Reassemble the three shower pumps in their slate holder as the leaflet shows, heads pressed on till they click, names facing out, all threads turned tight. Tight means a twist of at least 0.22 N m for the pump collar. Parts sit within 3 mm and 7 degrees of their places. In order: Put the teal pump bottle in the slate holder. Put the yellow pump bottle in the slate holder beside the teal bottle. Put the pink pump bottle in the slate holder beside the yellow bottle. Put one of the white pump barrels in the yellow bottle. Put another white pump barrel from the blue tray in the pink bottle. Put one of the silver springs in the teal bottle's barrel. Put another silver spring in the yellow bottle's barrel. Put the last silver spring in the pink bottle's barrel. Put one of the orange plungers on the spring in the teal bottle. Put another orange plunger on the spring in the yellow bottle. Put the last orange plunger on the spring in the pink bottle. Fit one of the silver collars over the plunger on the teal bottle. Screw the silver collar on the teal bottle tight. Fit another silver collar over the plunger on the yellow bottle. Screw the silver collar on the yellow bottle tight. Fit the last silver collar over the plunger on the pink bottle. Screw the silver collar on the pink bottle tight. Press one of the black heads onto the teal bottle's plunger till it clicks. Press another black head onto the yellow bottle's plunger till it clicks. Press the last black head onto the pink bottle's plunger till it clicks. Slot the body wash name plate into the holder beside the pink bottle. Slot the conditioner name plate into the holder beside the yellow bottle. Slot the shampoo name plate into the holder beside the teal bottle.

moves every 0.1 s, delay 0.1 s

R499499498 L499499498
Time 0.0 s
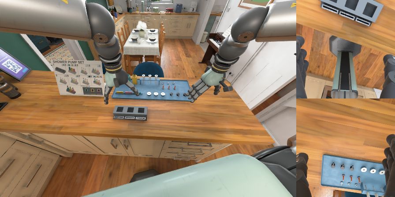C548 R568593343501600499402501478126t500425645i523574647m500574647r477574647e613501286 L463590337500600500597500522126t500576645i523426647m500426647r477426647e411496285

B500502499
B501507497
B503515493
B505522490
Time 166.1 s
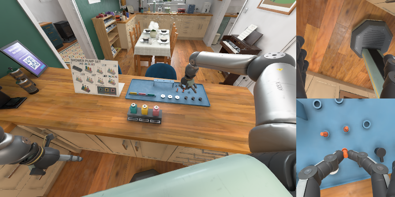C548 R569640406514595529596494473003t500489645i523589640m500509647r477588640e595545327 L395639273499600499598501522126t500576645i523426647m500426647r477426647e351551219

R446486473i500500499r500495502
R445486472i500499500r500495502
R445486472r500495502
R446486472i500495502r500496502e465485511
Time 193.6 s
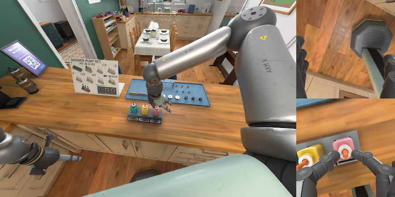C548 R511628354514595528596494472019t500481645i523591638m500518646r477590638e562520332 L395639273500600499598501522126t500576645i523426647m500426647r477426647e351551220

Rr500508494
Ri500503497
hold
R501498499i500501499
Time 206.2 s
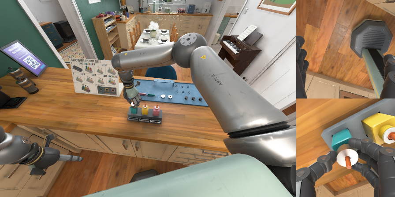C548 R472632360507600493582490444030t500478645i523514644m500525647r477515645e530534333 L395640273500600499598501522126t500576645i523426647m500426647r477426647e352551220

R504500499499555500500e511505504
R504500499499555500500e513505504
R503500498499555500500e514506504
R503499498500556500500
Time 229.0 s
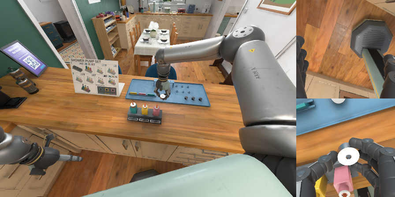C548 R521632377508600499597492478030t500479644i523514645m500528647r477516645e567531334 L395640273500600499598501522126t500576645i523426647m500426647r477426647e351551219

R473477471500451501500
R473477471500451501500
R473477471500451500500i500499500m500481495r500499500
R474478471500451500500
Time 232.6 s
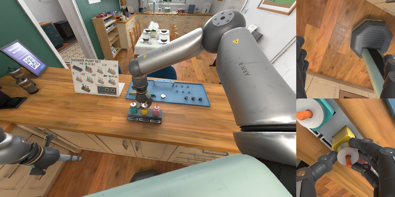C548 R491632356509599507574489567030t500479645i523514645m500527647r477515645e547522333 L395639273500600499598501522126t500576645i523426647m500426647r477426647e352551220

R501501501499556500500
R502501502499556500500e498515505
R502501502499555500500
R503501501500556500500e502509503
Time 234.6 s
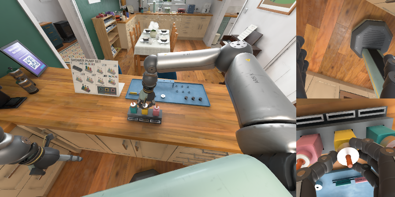C548 R493633356491599505404490524030t500479645i523515645m500527647r477515645e568541337 L395640273500600499598501522126t500576645i523426647m500426647r477426647e351551219

R500500497499554501500e488494501
R499500497499550501500
R500500498500544500500t500509497m500485496e487496501
R501500498500527500500t500503499m500495499
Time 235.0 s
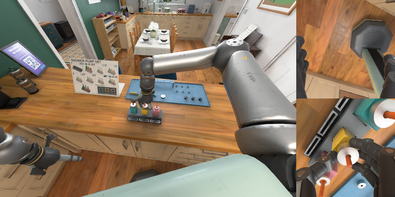C548 R492633356496599510448489585030t500479645i523515645m500527647r477515645e565539337 L395640273500600499598501522126t500576645i523426647m500426647r477426647e352551220

Rt500499500m500501500
Ri500501500r500501500
Rt500499500r500502500
Rt500499500i500502500m500500499
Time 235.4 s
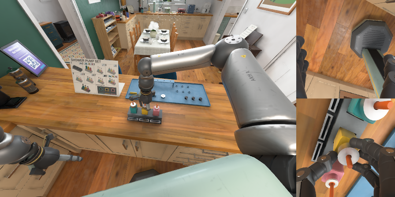C548 R493633355497599511461489592034t500478645i523515645m500529647r477515645e563537337 L395639273500600499598501522126t500576645i523426647m500426647r477426647e352551220

Rt500496500i500504500m500502500r500504500
Rt500492500i500510501m500506500r500510501
Rt500489500i500514501m500508499r500514501
Ri500512501m500506499r500512501
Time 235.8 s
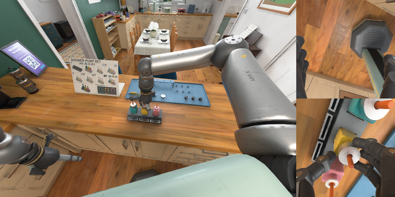C548 R492633355497599511461489592042t500473645i523522645m500533647r477522645e563538337 L395639273500600499598501522126t500576645i523426647m500426647r477426647e352551219

Ri500508501m500502500r500508501
Rm500499500
Rt500499500m500498500
Rm500497500
R501499499500498500500m500497500
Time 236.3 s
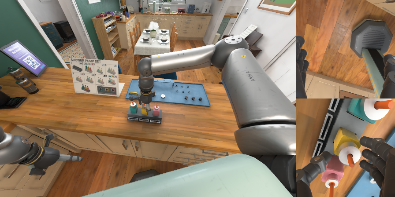C548 R492633355497599511461489591052t500466645i523532646m500535646r477532646e563538337 L395639273500600499598501522126t500576645i523426647m500426647r477426647e351551219

R502499500500486500500
R502499500500472500500
R503499500500458500500e507493498
R503499501500449500500
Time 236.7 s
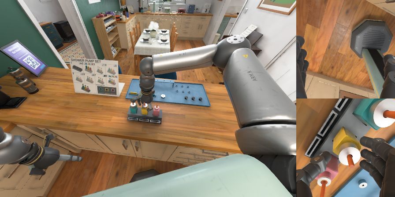C548 R493633355495599509436490576049t500466645i523532646m500533647r477532646e564537336 L395639273500600499598501522126t500576645i523426647m500426647r477426647e352551219

R502499502500444500500
R502500501500443500500e499491498
R501499501501444500500
R501499502501443500500
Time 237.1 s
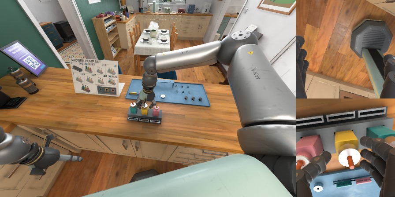C548 R493633356490600502401490505049t500466645i523532646m500533647r477532646e566534335 L395640273500600499598501522126t500576645i523426647m500426647r477426647e351551219

R501499501501443499500e485489499
R500499501501443499500
R499499500501443500500e478485497
R499500500500443500500
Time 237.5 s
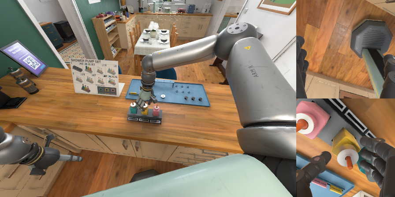C548 R492633357493600494430491429049t500466645i523532646m500533647r477532646e561529335 L395640273500600499598501522126t500576645i523426647m500426647r477426647e351551219

R500499500501444499500
R500499499501444500500e480496499
R499499499501444500500e485503501
R500500498501443500500
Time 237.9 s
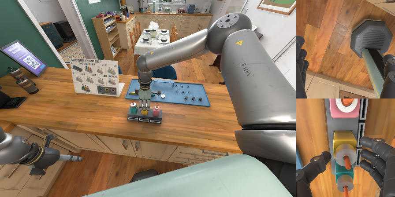C548 R492633357500600491507491401049t500466645i523532646m500533647r477532646e552524333 L395640273500600499598501522126t500576645i523426647m500426647r477426647e352551220

R500500498501443500500e485497498
R499499498501444500500e489500499
R499499497501443501500e491499499
R501500497501445501500t500502500i500498500m500498500r500498500e495499499
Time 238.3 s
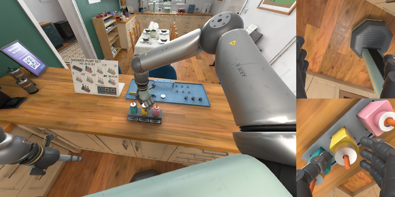C548 R491633357506600495579492440049t500466645i523532646m500533647r477532646e546523333 L395640273500600499598501522126t500576645i523426647m500426647r477426647e352551220

R501500497501448500500t500505500i500495500m500495500r500495500
R502499497501455500500t500508500i500492500m500492500r500492500e497497499
R501498498501474501500t500511500i500490500m500489500r500490500
R502500499500491501500t500512500i500489500m500488500r500489500
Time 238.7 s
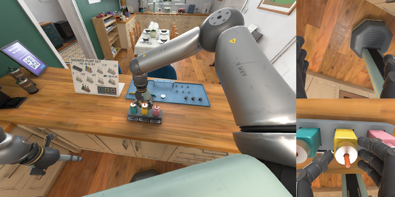C548 R491633356508600500600492506039t500471645i523526647m500527647r477526646e545521332 L395640273500600499598501522126t500576645i523426647m500426647r477426647e352551220

Rt500501500i500500499m500499500r500501500
Rt500503498i500501499m500499498r500501499
Rt500508497i500499499m500495498r500499499
Rt500512495i500495498m500492497r500495498
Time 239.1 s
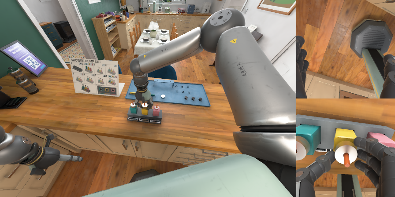C548 R491633356507600500599493509032t500476645i523522646m500525647r477522646e545521332 L395640273500600499598501522126t500576645i523426647m500426647r477426647e352551220

Ri500496499
R501499499500506500500t500511496i500495499m500488497r500495499
R501499499500519500500t500510497m500487497
R501499500500534500500i500495499
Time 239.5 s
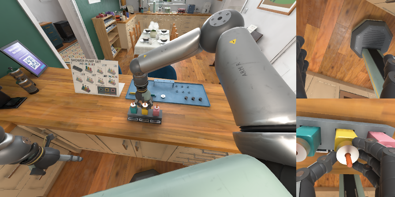C548 R491633356508600500600492501029t500479643i523519645m500526646r477517644e545522332 L395640273500600499598501522126t500576645i523426647m500426647r477426647e352551220

R502499501500546500500m500487497r500498500
R503499502500553500500t500506499i500498500m500489498r500501501
R503499501500556500500t500507499
R503499501499556500500t500509497i500497499m500489497r500501500
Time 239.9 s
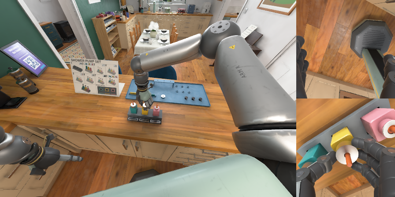C548 R491633357506600496577493437029t500478644i523518645m500525647r477516645e549527335 L395640273500600499598501522126t500576645i523426647m500426647r477426647e352551220

R504500500499556500500t500511497i500496499m500488497r500499500
R504500500500555500500t500512496r500498499e513513503
R504499499500556500500t500513496i500495499m500487496r500497499e514512502
R504499498499556500500e514509501
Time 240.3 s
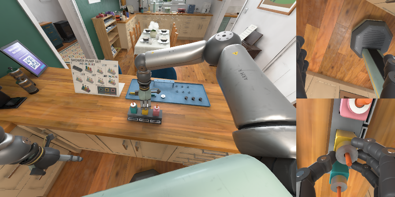C548 R492633357500600493506493400029t500478644i523518645m500525647r477515645e555534336 L395640273500600499598501522126t500576645i523426647m500426647r477426647e352551219

R504500497499557500500e512504500
R504499497499556500500e513505500
R504499497499556500500e513511501
R503499497500556500500e510506500
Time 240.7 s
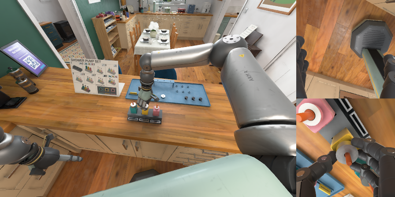C548 R493633357495600495429493429029t500479644i523518646m500525647r477513644e562537337 L395639273500600499598501522126t500576645i523426647m500426647r477426647e352551219

R502500496500556500500e507500499
R501499496499555500500e505504500
R501499496499556501500e501501500
R500500496499556501500e498499500
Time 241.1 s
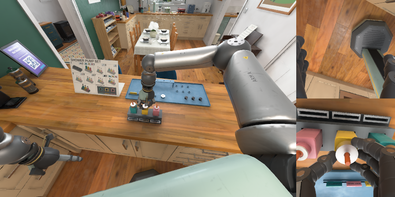C548 R493633356493600501400493506029t500478644i523518646m500525647r477513644e565539336 L395639273500600499598501522126t500576645i523426647m500426647r477426647e351551219

R499499496499555500500e495500501
R499499496499553500500e491498501
R499500497500549500500e490498501
R500499497500538500500t500507498i500497499m500492498
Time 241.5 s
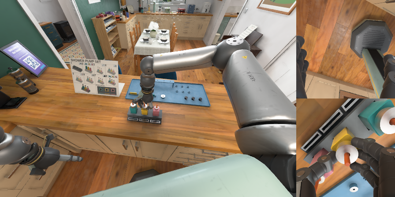C548 R492634356495600506435492576029t500479644i523518646m500525647r477513644e564538336 L395640273500600499598501522126t500576645i523426647m500426647r477426647e351551219

R500499498500519500500t500501500i500499500m500499500
R501499499t500499500i500501500m500501500r500501500
hold
Rt500499500i500501500r500502500
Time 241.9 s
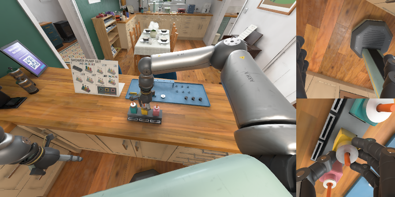C548 R492633355497600507457492590032t500477645i523519646m500527647r477514644e563539337 L395640273500600499598501522126t500576645i523426647m500426647r477426647e352551219

Rt500499500i500501500m500501500r500502500
Rt500495500i500505500m500504500r500505501
Rt500490500i500511500m500508500r500513502
Rt500490500i500511500m500508499r500515502
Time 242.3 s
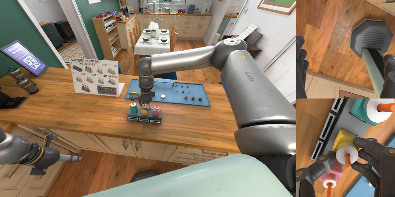C548 R492633355497600507456492590037t500474645i523522646m500529647r477517645e563539337 L395640273500600499598501522126t500576645i523426647m500426647r477426647e352551219

Rt500493500i500508500r500512501
Rm500502500r500507501
Rm500499500
Rm500498500
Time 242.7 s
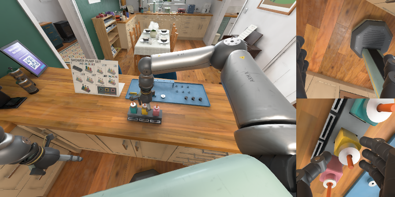C548 R492633355497600507456492590051t500466645i523532646m500535647r477531647e563539337 L395640273500600499598501522126t500576645i523426647m500426647r477426647e352551220

Rm500497500r500501500
R501499499500494500500i500501500
R502499499500480500500
R503499500500465500500e503493498
R503500501500452500500
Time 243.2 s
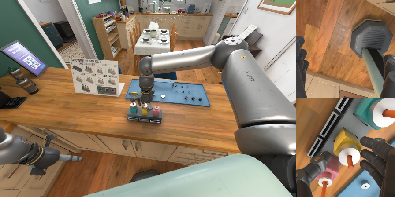C548 R492633355496600506439492579049t500466645i523532646m500533647r477532647e563538337 L395640273500600499598501522126t500576645i523426647m500426647r477426647e352551220

R502500501500445500500
R502499501501442501500e499490498
R502499501501441500500
R501499501501442500500
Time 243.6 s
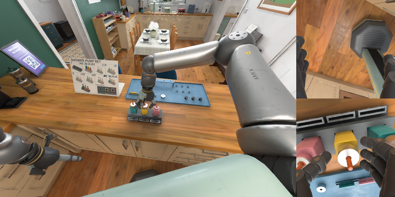C548 R493633356493600501401492509049t500466645i523532646m500533647r477532647e564534336 L395639273500600499598501522126t500576645i523426647m500426647r477426647e351551219

R500500501500442500500e487490499
R500499501500442500500
R500499500501442500500e481485497
R500500499501442500500
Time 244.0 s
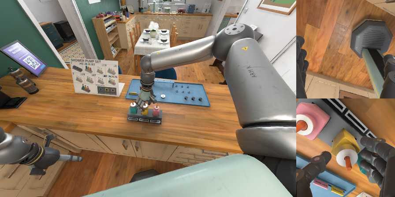C548 R492633357495600494429492430049t500466645i523532646m500533647r477532647e559529335 L395640273500600499598501522126t500576645i523426647m500426647r477426647e351551219

R500500500501442500500
R499500499500442500500
R499499499500442500500e484499499
R499499499501441501500
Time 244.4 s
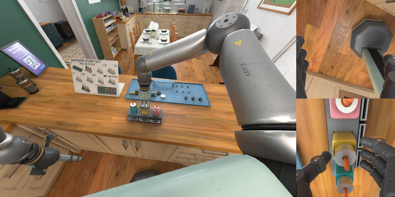C548 R492633357501600492507492401049t500466645i523532646m500533647r477532647e551523333 L395640273500600499598501522126t500576645i523426647m500426647r477426647e352551220

R500500498501441501500e490501500
R501499498501442500500e489501500
R500500497501444500500t500503500i500497500m500497500r500497500e491499499
R500500497501448500500t500507500i500494500m500493500r500493500e493499499
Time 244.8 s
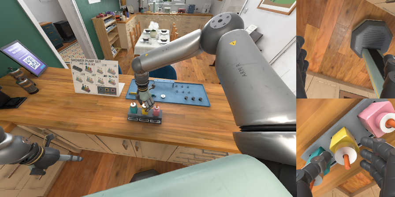C548 R491634357506600496581492442049t500466645i523532646m500533647r477532647e547523333 L395640273500600499598501522126t500576645i523426647m500426647r477426647e352551220

R501499497500461500500t500510500i500491500m500490500r500490500e498503501
R502499498500480500500t500511500i500489500m500489500r500489500
Rt500512500i500489500m500489500r500489500
Rt500501500i500496500m500500499r500495500
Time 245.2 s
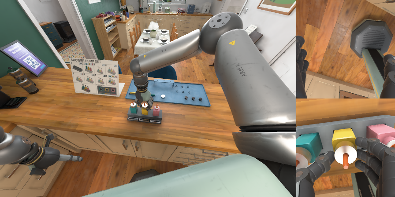C548 R491634356508600499599492485031t500475645i523522646m500524647r477521647e546523333 L395640273500600499598501522126t500576645i523426647m500426647r477426647e352551220

Rt500499499i500496500m500500499r500496499
Rt500506498i500499500m500494498
Rt500517494i500494498m500488497r500493497
Rt500527489i500489496m500483496r500488496
